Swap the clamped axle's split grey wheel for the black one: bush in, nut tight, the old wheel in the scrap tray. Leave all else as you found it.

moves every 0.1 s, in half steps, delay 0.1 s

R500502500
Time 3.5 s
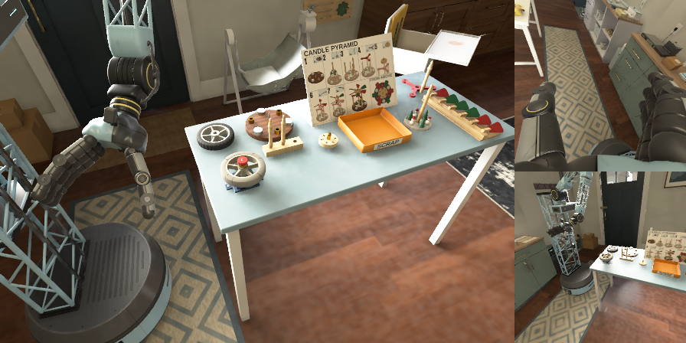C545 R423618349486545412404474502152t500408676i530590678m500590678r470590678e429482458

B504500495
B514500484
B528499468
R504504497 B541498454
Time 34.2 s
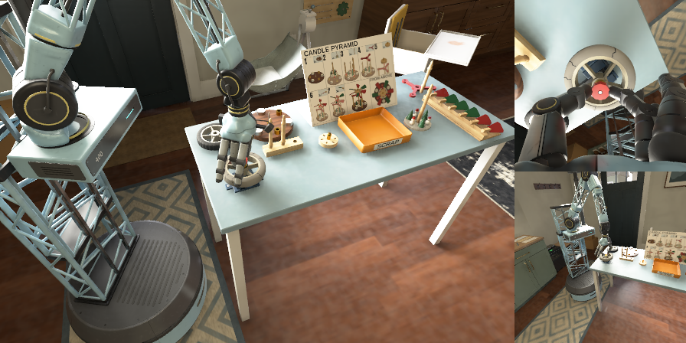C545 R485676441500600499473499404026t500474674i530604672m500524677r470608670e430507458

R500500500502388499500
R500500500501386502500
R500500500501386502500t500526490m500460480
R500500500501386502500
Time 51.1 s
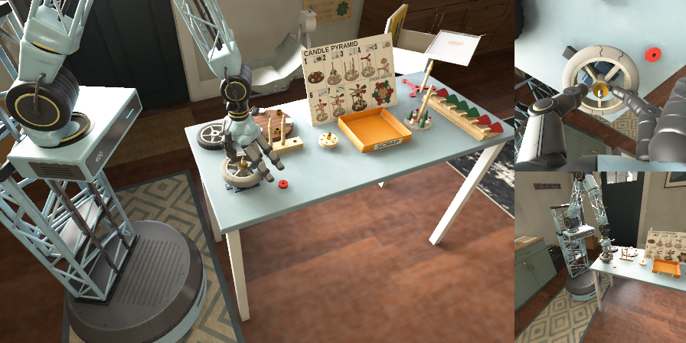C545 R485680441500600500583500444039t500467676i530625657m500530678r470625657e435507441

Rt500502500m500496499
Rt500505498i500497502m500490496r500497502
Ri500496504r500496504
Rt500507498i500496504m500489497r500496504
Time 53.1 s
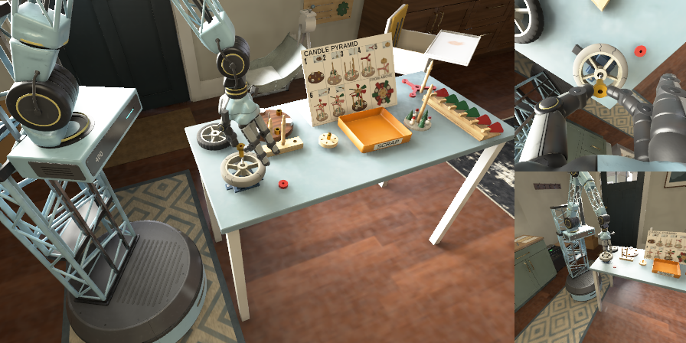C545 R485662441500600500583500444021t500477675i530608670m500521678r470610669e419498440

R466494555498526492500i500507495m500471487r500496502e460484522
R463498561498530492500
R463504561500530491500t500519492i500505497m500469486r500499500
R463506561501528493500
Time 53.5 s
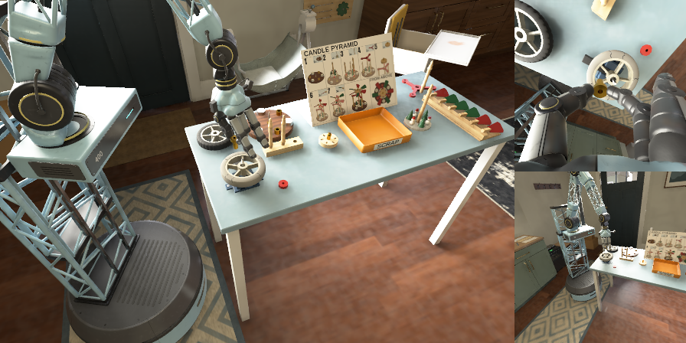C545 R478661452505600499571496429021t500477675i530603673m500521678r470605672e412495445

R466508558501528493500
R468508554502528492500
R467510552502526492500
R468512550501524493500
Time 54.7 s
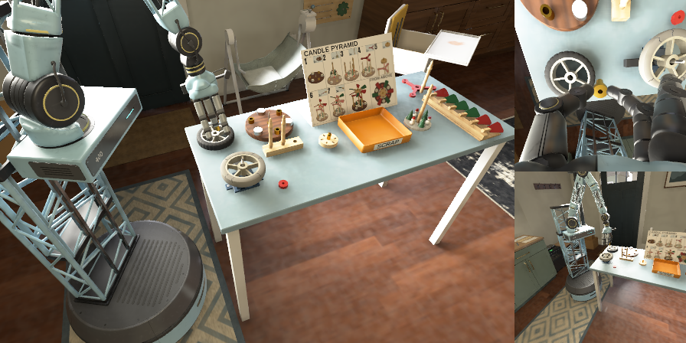C545 R459667485520598495520491402021t500477675i530608670m500521678r470602674e394497475

R471526550504526491500e460522563
R470530553506530490500
R469530551506530490500
R475526541506526490500
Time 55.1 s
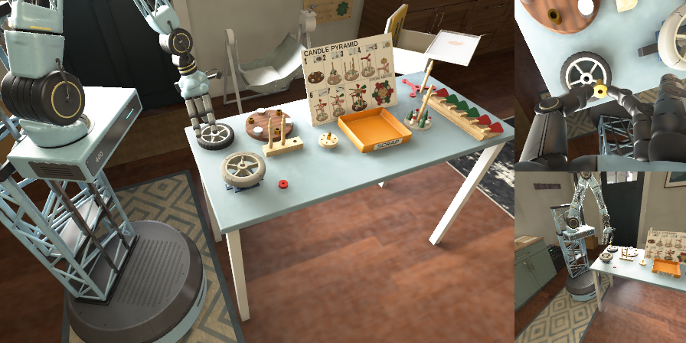C545 R452673496525597494499494400021t500477675i530608670m500521678r470602674e386502489

R481522531505520493500
R488514516504512495500
hold
hold
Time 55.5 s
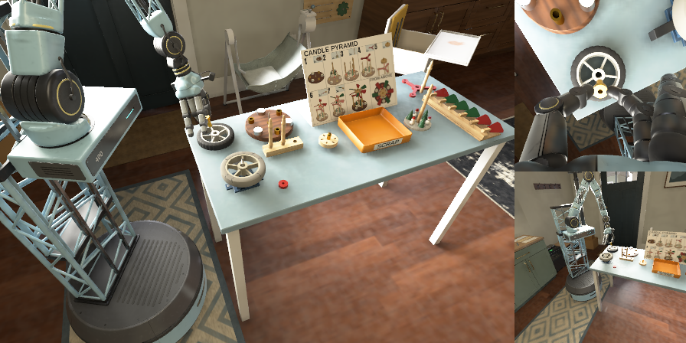C545 R448677503529595493483498401021t500477675i530608670m500521678r470602674e378507500

hold
R507512501497500499500
R514522501
R517528502498500496500
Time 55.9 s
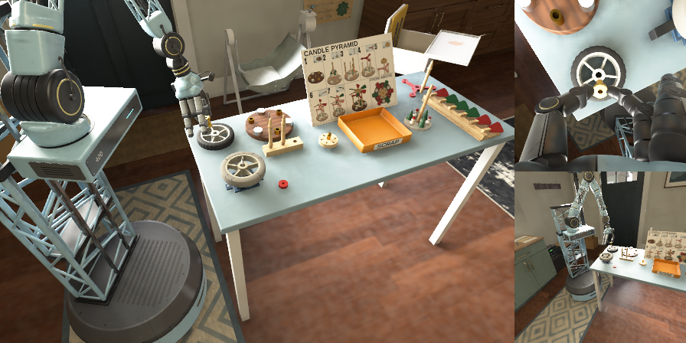C545 R448678503530595493483498402021t500477675i530608670m500521678r470602674e379508501

R516528500
R509526500
R506522499
R502518499
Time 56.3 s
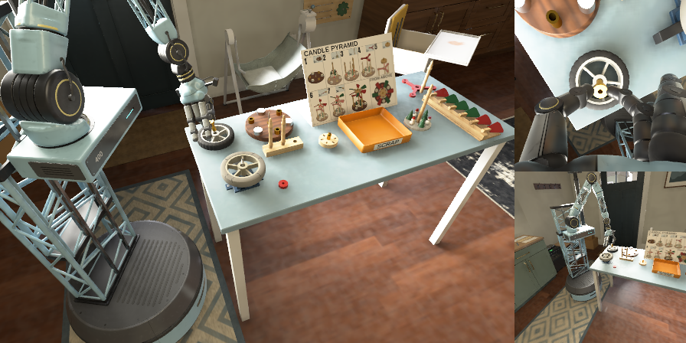C545 R451683503531595492483497402021t500477675i530608670m500521678r470602674e383513506

R497510499
R497506499500500504500
R497502499502500508500
R504502498502500512500
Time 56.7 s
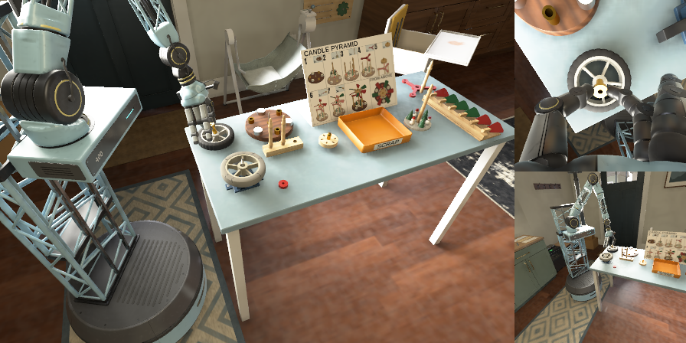C545 R451686503530595492483497402021t500477675i530608670m500521678r470602674e386514507

R508500498503500519500
R511500499504500523500
R514500497504500523500e568488449
R513500495505500525500e563494456
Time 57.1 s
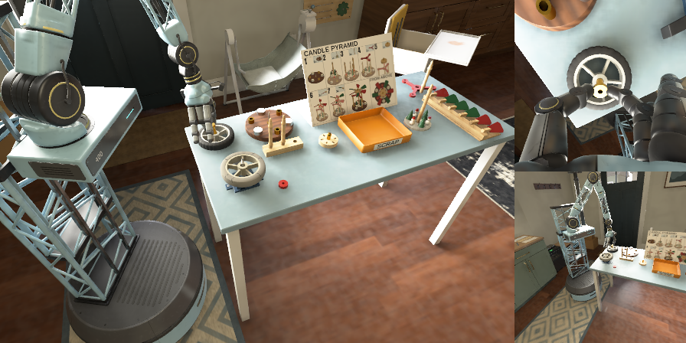C545 R452686503519598493483497402021t500477675i530608670m500521678r470602674e398511498

R512504498505500522500e558498461
R512506498503500519500e551502465
R506506499502500512500e535502476
hold
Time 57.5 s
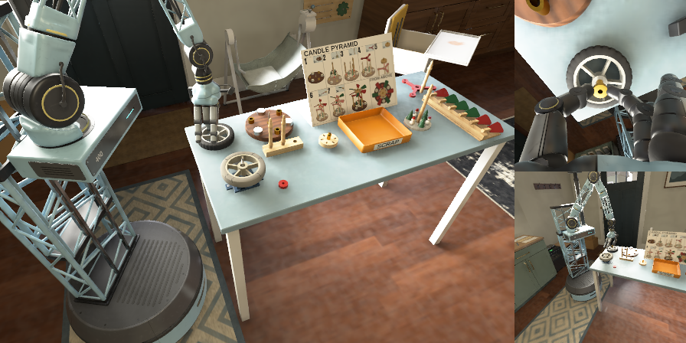C545 R455686503504600496484496401021t500477675i530608670m500521678r470602674e409511491

hold
R499502498501500502500
hold
hold
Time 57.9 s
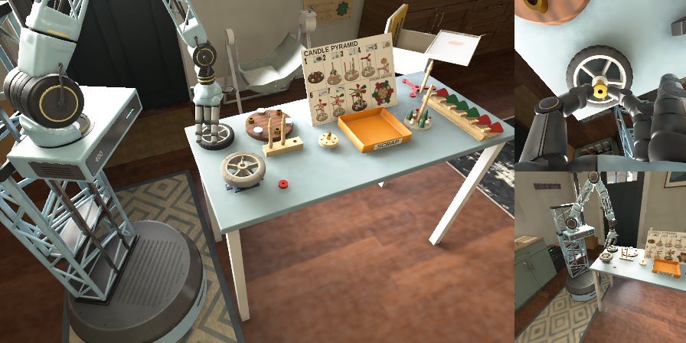C545 R455686503501600496484497401021t500477675i530608670m500521678r470602674e412511490

R500508500499500498500
R500516500500500496500
R498524501
R499526498
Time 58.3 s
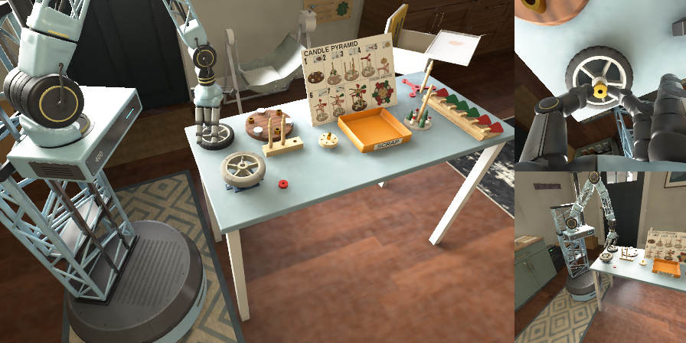C545 R455688503502600496483497401021t500477675i530608670m500521678r470602674e413512491

R499524498
R500516500t500518493m500471487r500506497
R500508500t500509497m500485495r500503498
R500504500t500499500m500499500r500499500
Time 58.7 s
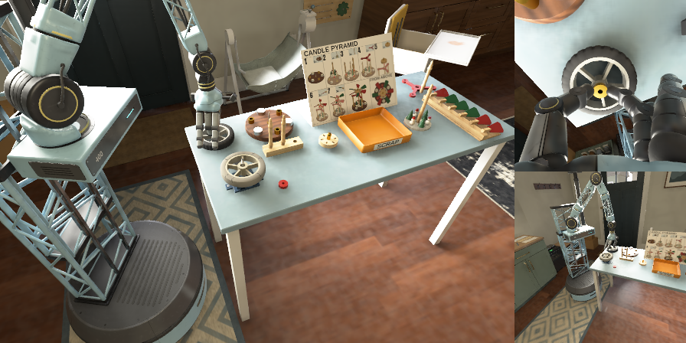C545 R455693503503600496484497401021t500477675i530608670m500521678r470603674e416515493

Rm500501500r500496502
Rr500499501
R500498500500500496500t500500499
R499492498500500491500t500498500i500502499m500501500r500503499
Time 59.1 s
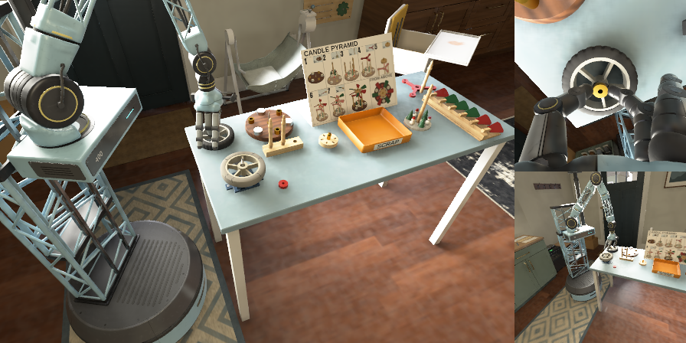C545 R455693503503600496483497401025t500475675i530608670m500523678r470602674e416515493

R497474499501500486500t500494500i500505497m500506499r500505497
R497450499501500481500t500490501i500507495m500509500r500512491
R496438500500500479500t500493501m500507500r500510493e408456491
R496442500499500482500i500508493r500514489e415462490
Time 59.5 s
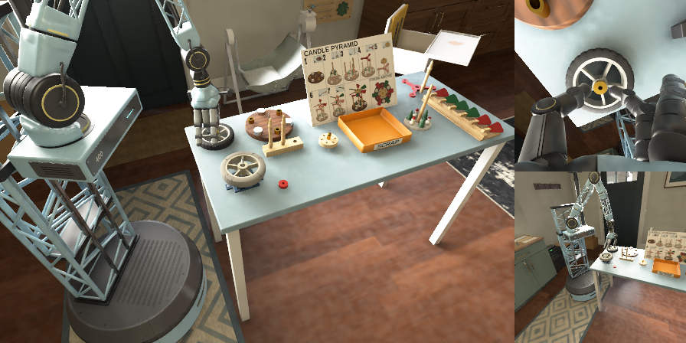C545 R455687503512599497483499401034t500471675i530612668m500528678r470607671e406511493

R500462500499500489500i500506495r500513490e438478495
Ri500505496r500509493e466492500
R500500500i500506495
Rr500505495
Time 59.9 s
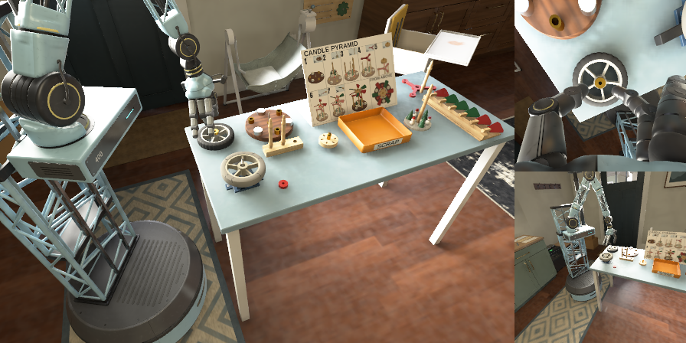C545 R454678503520598497483500401041t500467676i530617664m500531678r470619662e395505491

Ri500505496r500505496
Rt500496501i500502498m500504501r500502498
Rt500482505i500493505m500519504r500494504
Rt500464505i500480513m500537504r500479514
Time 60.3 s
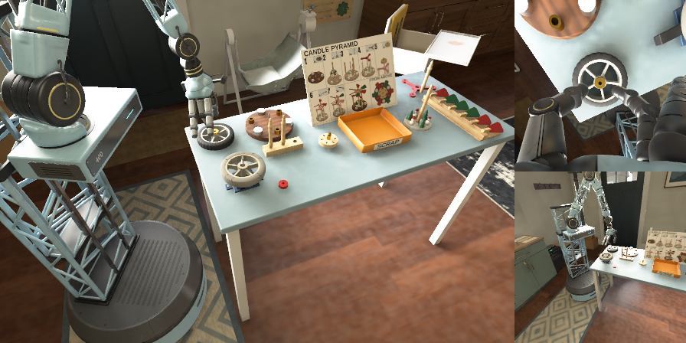C545 R455678503520598497483500401042t500466676i530621660m500532678r470622659e394505491

Rt500450501i500473516m500550500r500472517
Rt500456496i500477512m500537497r500476513
Rt500473495m500523495
Rt500485495m500510497
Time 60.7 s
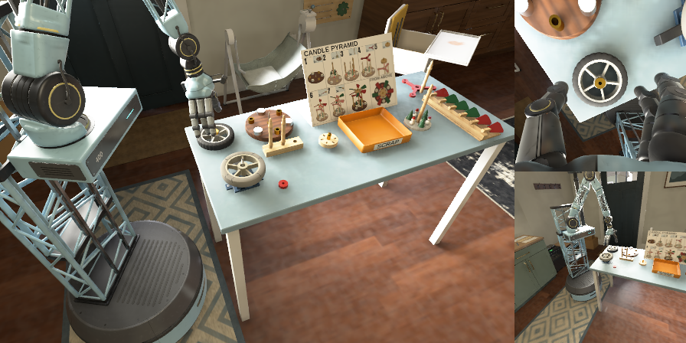C545 R455678503520598497483500401135t500421681i530596676m500580681r470597675e394505492

Rt500492497
Rt500496498
R507494487499502498500
R517480468497508495500
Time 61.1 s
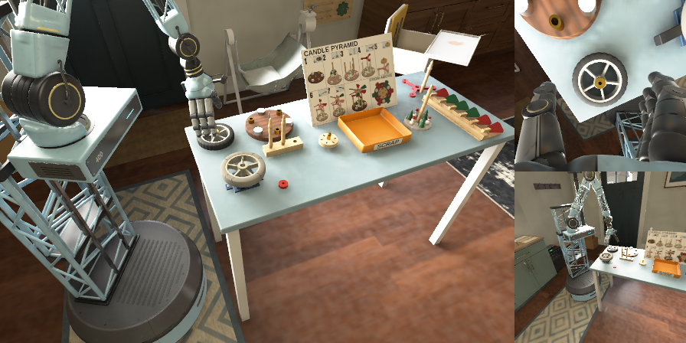C545 R455678503520598497483500401152t500407676i530591678m500590678r470591678e394505491

R526468444496514493500
R535462426493518492500
R541466413492520490500
R543474408493520488500
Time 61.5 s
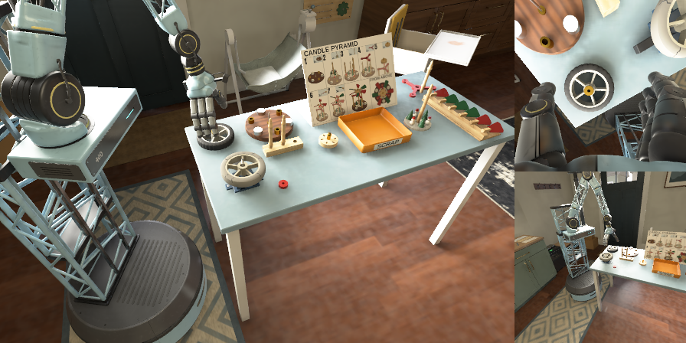C545 R460671492524597492475498403152t500407676i530591678m500590678r470591678e390503489

R545480407492520486500
R545486404492520486500
R545490404492520486500
R547494403492520486500
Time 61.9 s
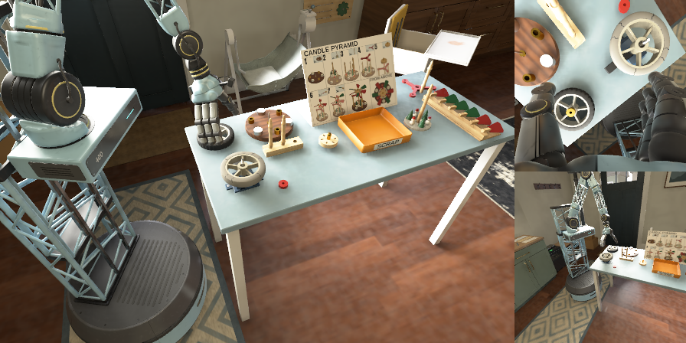C545 R470666472531594484461498408152t500407676i530591678m500590678r470591678e389502488

R547500403492520486500
R545508404492520486500
R542518415494518485500
R533528432495516487500
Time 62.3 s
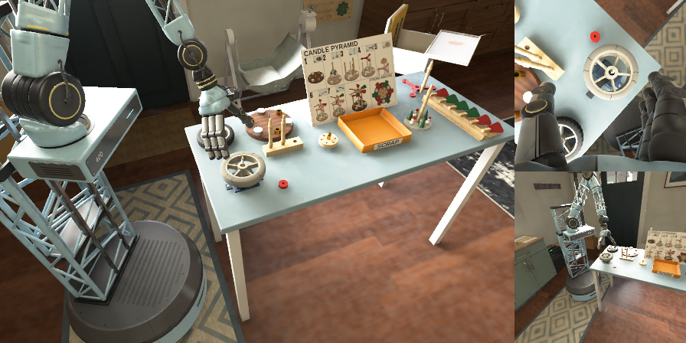C545 R480665451536590476448498415152t500407676i530591678m500590678r470591678e397505490

R519534455497510490500
R509538479497504495500
R502532495
hold
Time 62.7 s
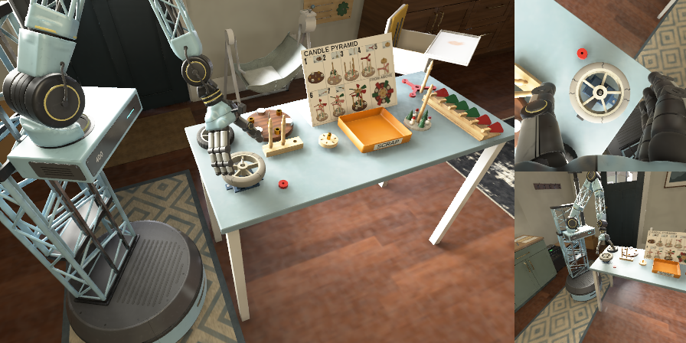C545 R485672441540587471441500419152t500407676i530591678m500590678r470591678e409511492

R499504498
hold
hold
hold
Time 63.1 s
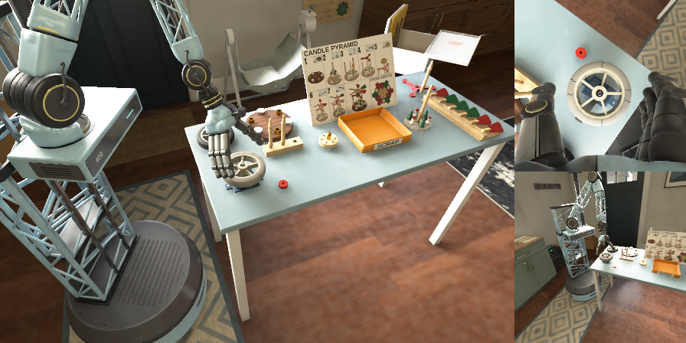C545 R485673441541586470441500419152t500407676i530591678m500590678r470591678e411513493

R498512501
R499524503
R499538503
R500542500
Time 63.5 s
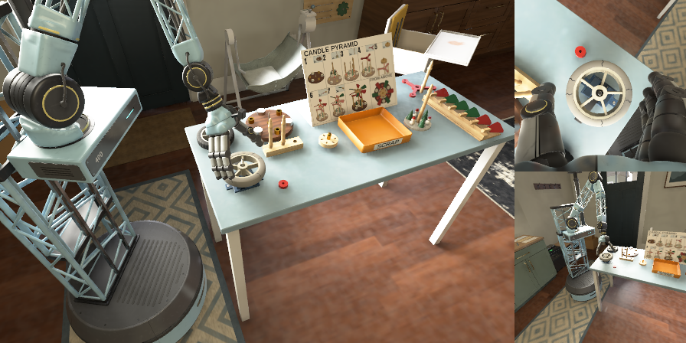C545 R485676441540587470441500419152t500407676i530591678m500590678r470591678e413514494

R499538498e531524510
R500528500t500502500i500498500m500499500r500497500
R498516501t500506500i500494500m500495500r500494500
R500506500t500509500i500491500m500492500r500491500
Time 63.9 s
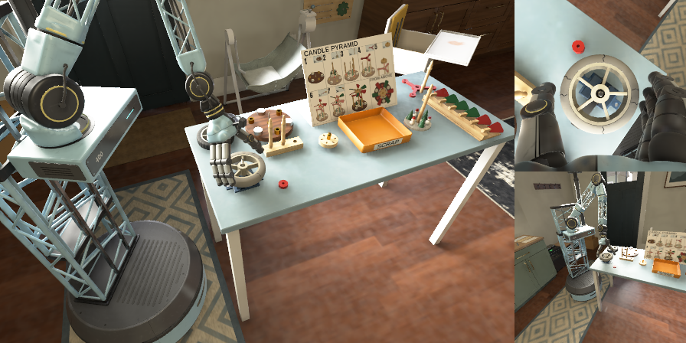C545 R485683441540586470441500419152t500408676i530590678m500590678r470590678e419520496

Rt500510500i500494500m500490500r500495500
R500502500502502499500t500503500i500495500m500496500r500495500
Rt500502502i500498501r500498501
R500500500500500500500t500515505i500492502m500492503r500491502
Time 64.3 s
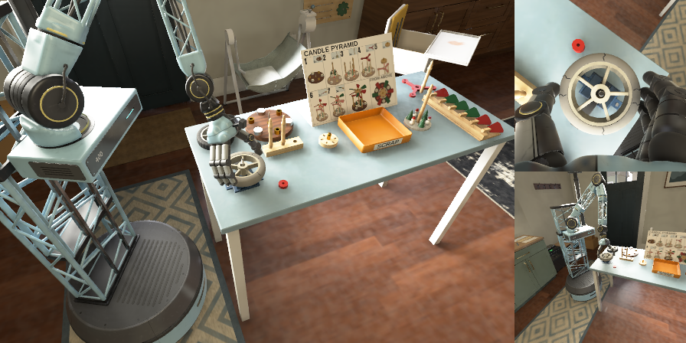C545 R485684442541586470441500420144t500416676i530581678m500583678r470582678e420520496

R500494500t500530506i500486503m500485504r500485503
R499488498t500534505i500484503m500482504r500483503
R499470498t500533504i500487502m500479504r500480504
R500452500t500531503i500493501m500478504r500479504
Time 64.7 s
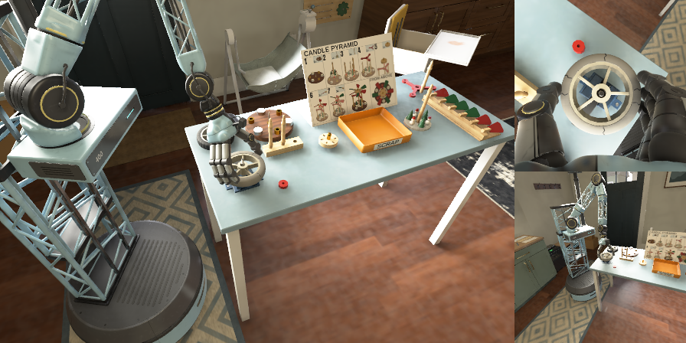C545 R485682441540587470440500420141t500419678i530571681m500584678r470582678e419519495

R498440501t500529503i500497500
R500436500t500526503i500500499m500479504r500480504
R500444500t500524503i500501499r500481503
R500458500t500521503i500502500m500481504r500483503
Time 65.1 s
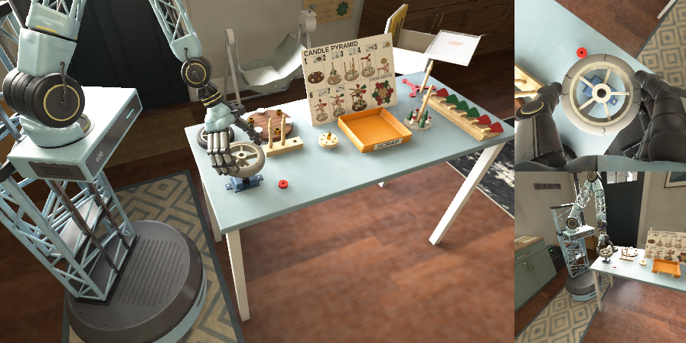C545 R485670442541587471441501419141t500419678i530568681m500584678r470582678e407510492

R500478500t500518503i500504500m500486503r500484503
Rt500515503i500505500m500487503r500486503
Rt500514503i500505499m500485503r500487503
Rt500513503m500486503
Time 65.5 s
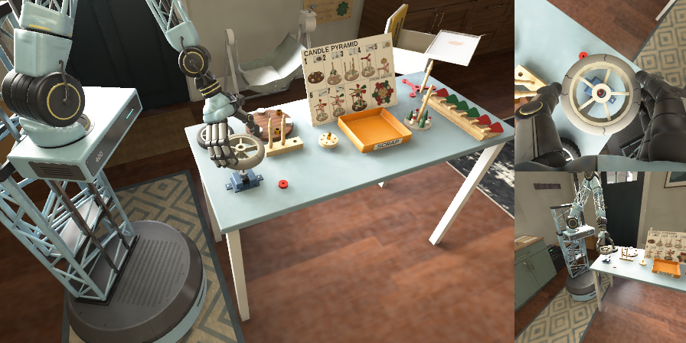C545 R484664442540587471441501420141t500419677i530570681m500584678r470582678e401507491

R504500500t500513503r500488503
R530498501500498500500i500499500m500487503
R565496505m500488502r500489502
R596492513500496500500m500488503
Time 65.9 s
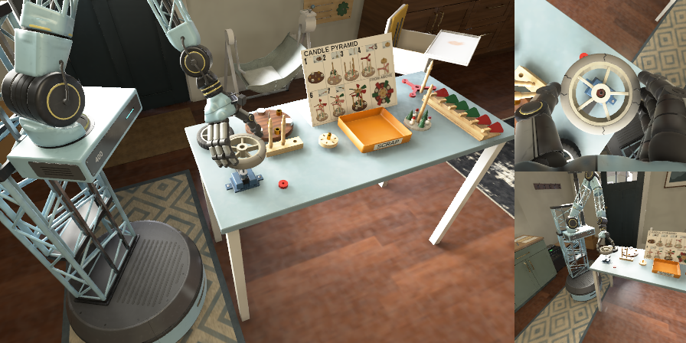C545 R487664442541586471441500419142t500418677i530573680m500583678r470581678e402508491

R616490523500494500500
R624492530500494500500
R626494533500494500500e561526494
R624496539502494499500e560528492
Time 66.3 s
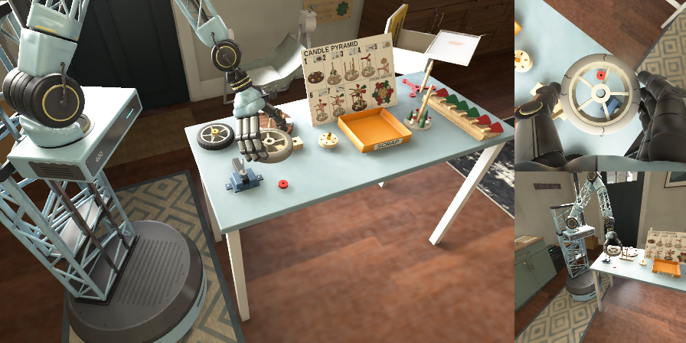C545 R510662446541587472444500417142t500418677i530573680m500583678r470581678e413513492

R622498543502492499500e558534498
R620500548502492499500e557540503
R619500551501494497500e557544503
R618502552501494497500e557548505
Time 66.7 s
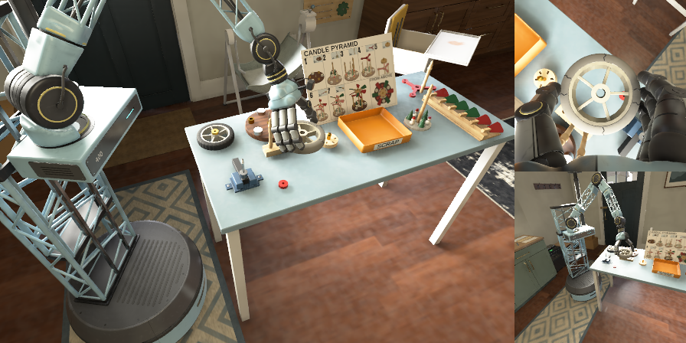C545 R536661456542587474447499415142t500418677i530573680m500583678r470581678e426521492

R617504554501492497500
R615506560502492499500
R613508561502494499500
R613510564501494497500
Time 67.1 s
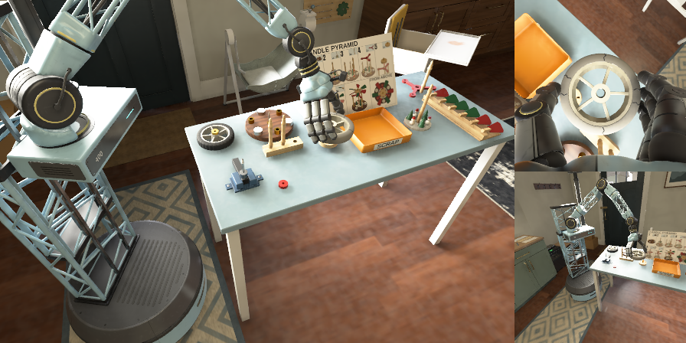C545 R561662468543587475451499413142t500418677i530573680m500583678r470581678e439534494

R612514566501492497500
R608516568501492497500
R605518570501494497500
R596518570503494496500
